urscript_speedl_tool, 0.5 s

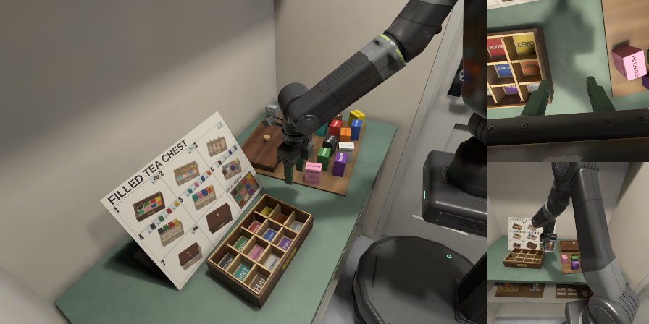R 89 528 562, 0 100 0, 61 0 80, 52. Base. Camera 667, -7 64 77, 99 11 0

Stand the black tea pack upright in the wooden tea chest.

speedl(in_tool([0.014, 0.282, 0.003, 0.00, 0.00, 0.00]), a=5)
rq_move(134)
set_base([0.000, 0.000, 0.000])
